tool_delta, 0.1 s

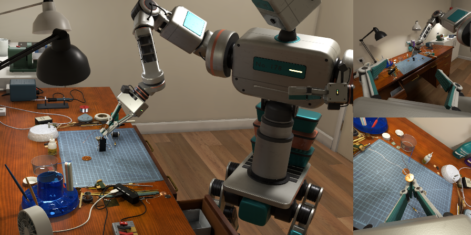R -214 655 1537, -63 73 -27, -73 -43 53, 2. L 404 416 1405, -96 14 25, 28 38 88, 144. Camera 745, 3 35 94, 100 -8 0

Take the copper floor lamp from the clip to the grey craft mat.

R516512477501500500498 L495491531496497495489
